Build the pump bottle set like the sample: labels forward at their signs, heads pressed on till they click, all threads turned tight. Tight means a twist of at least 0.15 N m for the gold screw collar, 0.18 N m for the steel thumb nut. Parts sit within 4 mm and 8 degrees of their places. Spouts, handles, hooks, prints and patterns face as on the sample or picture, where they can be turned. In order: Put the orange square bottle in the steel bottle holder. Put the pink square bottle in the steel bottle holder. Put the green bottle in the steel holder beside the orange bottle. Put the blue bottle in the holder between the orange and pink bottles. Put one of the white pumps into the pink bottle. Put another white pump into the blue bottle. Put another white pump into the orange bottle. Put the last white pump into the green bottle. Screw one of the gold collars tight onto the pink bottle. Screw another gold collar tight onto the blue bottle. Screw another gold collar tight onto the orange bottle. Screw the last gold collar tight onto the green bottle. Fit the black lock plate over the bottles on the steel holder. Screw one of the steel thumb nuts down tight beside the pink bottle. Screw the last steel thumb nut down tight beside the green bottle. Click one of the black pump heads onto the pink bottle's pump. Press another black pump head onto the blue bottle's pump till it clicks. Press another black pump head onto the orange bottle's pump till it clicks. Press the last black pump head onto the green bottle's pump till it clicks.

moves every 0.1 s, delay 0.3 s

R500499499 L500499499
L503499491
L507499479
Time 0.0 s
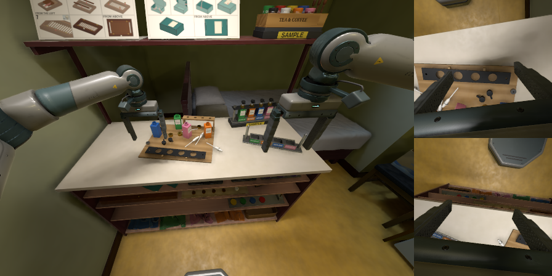C539 R563577330500600500400500493128e641525300 L435603374500600500400500493128e375546314 E495540

L511499467
R499499498 L513499461
L511499466
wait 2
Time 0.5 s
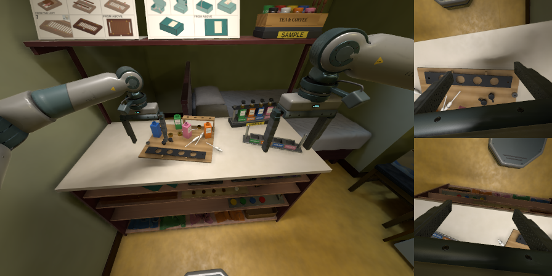C539 R563577330500600500400500493128e641525300 L437603368500600500400500493128e373546313 E495540

L501500496
hold
hold
B501499498
B508495489
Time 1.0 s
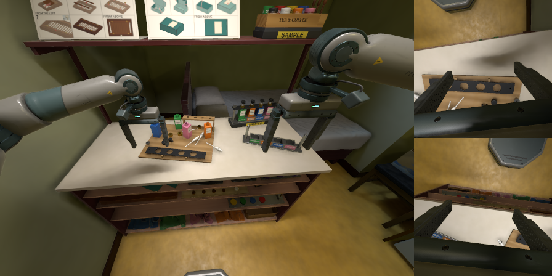C539 R563577330500600500400500493128e641525300 L439603361500600500400500493128e371546311 E495540

B519487473
B531478456
B539472445
B542469440
B540471443
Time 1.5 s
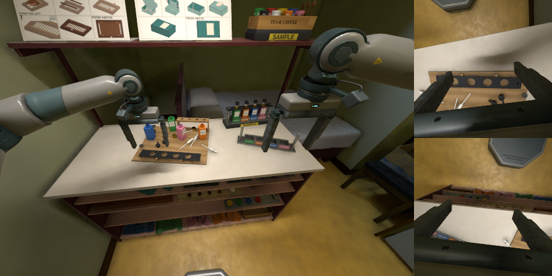C539 R563576331501600501400501493128e640525303 L440603362501600501400501493128e370546310 E496540

B533476452
B522484467
L495497494 B510493484
B507497489
B515495479
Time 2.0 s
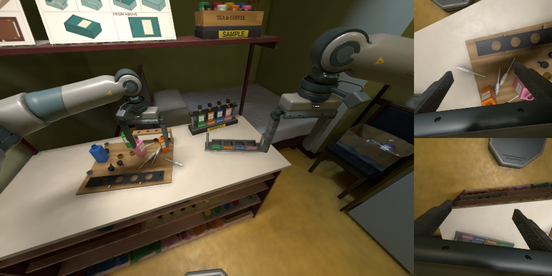C540 R563578329500600499400500493128e638525299 L439603360499600499400499493128e368546306 E495540

B528490464
B539485453
B545482446
B545482445
B539485450
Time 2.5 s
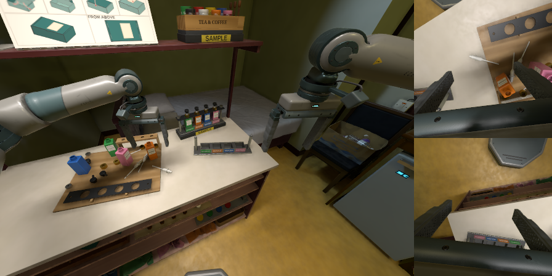C539 R563576332501600501400501493128e641525304 L440603363501600501400501493128e371546310 E496540

B530488461
B519493474
hold
hold
hold
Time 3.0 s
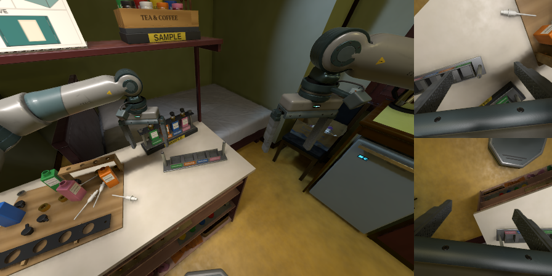C540 R563577329500600500400500493128e639525299 L439603360500600499400500493128e369546308 E495540

hold
hold
hold
hold
hold
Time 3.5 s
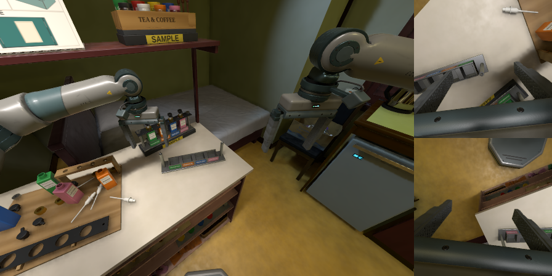C539 R563577330500600500400500493128e642525301 L439603361500600500400500493128e371546312 E496540

hold
hold
hold
hold
R500500499 L500500499
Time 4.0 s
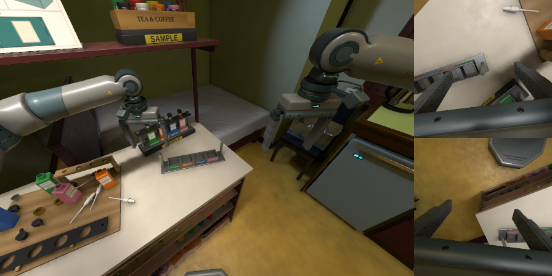C539 R563577330500600500400500493128e641525300 L439603361500600500400500493128e371546312 E495540

R500505498e499506502 L500505499e501507501
R499513498e499514502 L500513498e501514501
R499523499e499523502 L499523498e501523501
R500530499e499529502 L499530499e501530501
R500530499e499530502 L499530500e501530501
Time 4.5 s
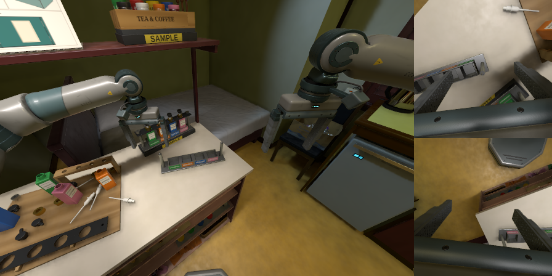C539 R563578330500600500400500493128e641525300 L439603361500600500400500493128e371546312 E495540

R500528499e499529501 L500528499e501529501
R499524499e499527501 L500524499e502527501
R499518498e498523501 L500518498e502523501
hold
R500503499
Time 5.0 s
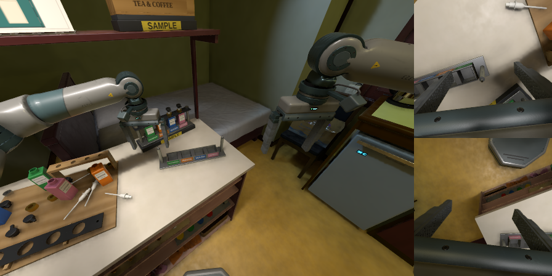C539 R563579330500600500400500493128e641525300 L439605361500600500400500493128e371546311 E495540

hold
hold
E501500
E516502
E544505
E578508
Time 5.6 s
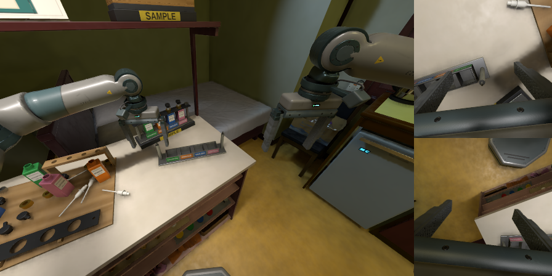C539 R563577330500600500400500493128e641525300 L439602361500600500400500493128e371546312 E496540

E605511
E615512
E606512
E579509
hold
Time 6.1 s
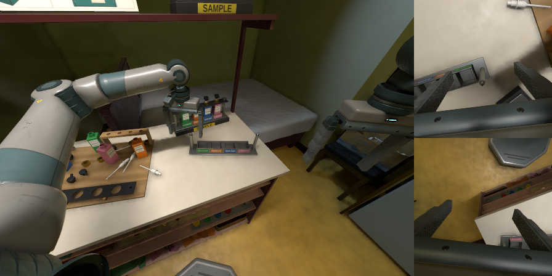C541 R592576305500600500403500526128e656524251 L485602374500600500403500526128e405545349 E515542

hold
hold
hold
hold
hold
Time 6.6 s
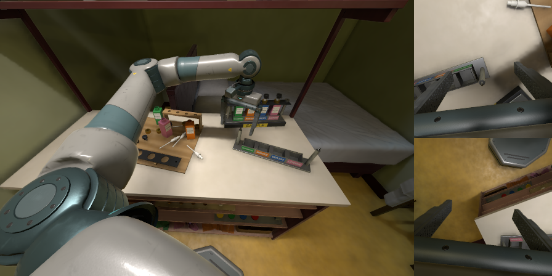C543 R612576270500600500417500556128e654523198 L534601371500600500417500556128e450544374 E534544

hold
L487499505500496500460
L472499510500492500460
L451499519500485500460
L434499525500479500476
L424499530500475500500
L420499531500473500500e428503484
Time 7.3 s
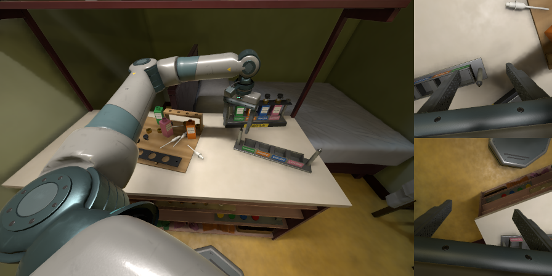C543 R612576270500600500418500557128e654523197 L531601372500600500416500554088e447544375 E534544

L419499532500473500500e429503480
L420499531500474500500e433502477
L426500528500476500500
L436501524500479501500
L454505517500484501500
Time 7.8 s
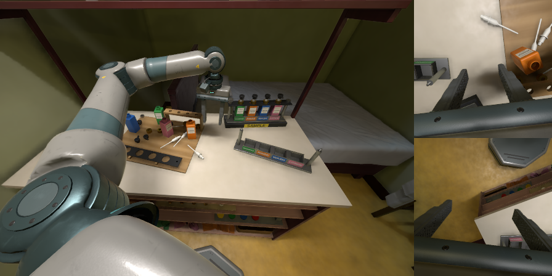C543 R612576270500600500418500557128e654523197 L504601384500600500403500524064e420546370 E534544

L472510510501488501500
L486509505
hold
hold
hold
